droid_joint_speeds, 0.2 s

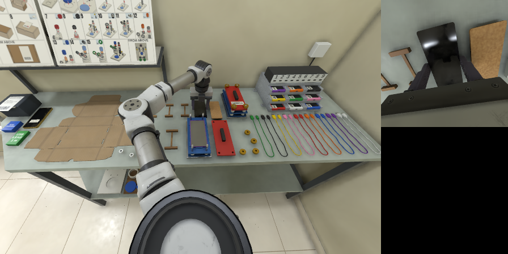R joints -33 88 89 77 92 90 135, 848 -52 25, 0 0 -100, 3 -100 0, 67. Torso joints 580. Base. Head 0 50. Camera 247 0 568, 64 0 -77, 0 -100 0

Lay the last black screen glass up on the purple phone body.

[0.00, 0.16, -0.11, 0.01, -0.13, 0.14, 0.00, 0.45, 0.000, 0.000, 0.000, 0.00, 0.00, 0.00]
